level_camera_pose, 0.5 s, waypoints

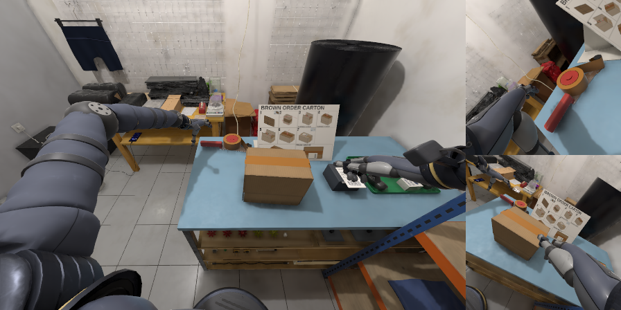R 301 319 213, -17 98 -8, 4 9 100, 0, tips 64 96 80, 23 80 105, 5 84 111, -14 79 106, -32 68 91. L -165 504 691, 8 98 16, -50 18 -85, 96, tips 15 31 112, 21 -124 112, 4 -125 113, -12 -125 110, -29 -121 89. Base. Head 17 43. Camera 1400, 0 68 73, 100 0 0
R575580303483598492504509600000t500500500i500500500m500500500r500500500l500500500 L459626423508598516450518415096t500500500i500500500m500500500r500500500l500500500 B500500500 E500500

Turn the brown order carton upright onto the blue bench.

R576580303483598492504509600000m500499500 L460626423508598516450518415096m500500499 B467498567 E499500
